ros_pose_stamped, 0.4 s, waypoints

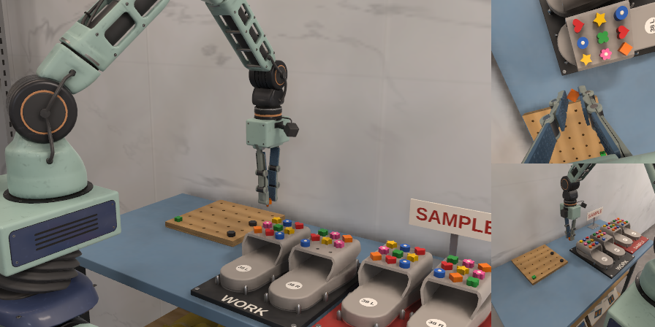R 530 -114 136, 0 0 -100, -100 -1 0, 22. Base. Camera -497 -849 536, 76 60 -25, 61 -79 -1
pose: {position: {x: 0.5297, y: -0.1145, z: 0.1355}, orientation: {x: 0.710, y: -0.705, z: 0.000, w: 0.002}}
gripper: {position: 0.0222}
base: {forward: 0.0000, left: 0.0000, turn_left: 0.000}

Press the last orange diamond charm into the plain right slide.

pose: {position: {x: 0.4571, y: -0.2462, z: 0.1453}, orientation: {x: 0.710, y: -0.704, z: -0.001, w: 0.005}}
gripper: {position: 0.0126}
base: {forward: 0.0001, left: 0.0000, turn_left: 0.000}
